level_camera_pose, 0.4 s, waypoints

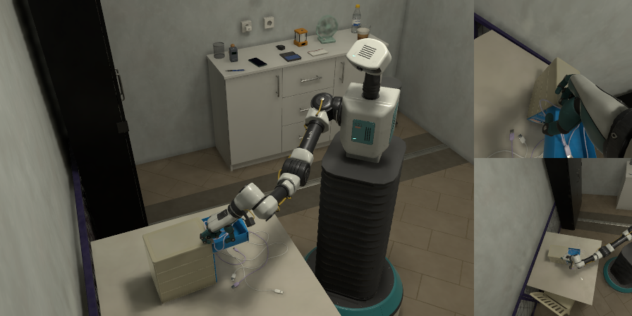R -126 1180 1173, -12 99 -2, -98 -12 -16, 30, tips 16 16 107, 16 78 107, 7 43 74, -10 40 66, -21 39 60. Camera 1415, -3 57 82, 100 5 0
R468795543488599498402488484030t500500500i500500500m500500500r500500500l500500500

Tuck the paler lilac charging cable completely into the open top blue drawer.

R468802543488599498402488484030l499500499
